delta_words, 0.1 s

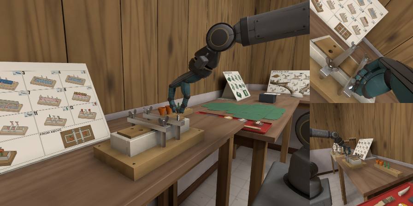R 68 112 507, -4 100 -4, -74 0 67, 8, tips 13 30 105, 20 50 105, 5 50 105. Base. Camera 238, 0 18 98, 100 1 0

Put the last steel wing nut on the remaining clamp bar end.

R down 2 tipaway 2 close 8t502511497i498494498m500495498 B500500500
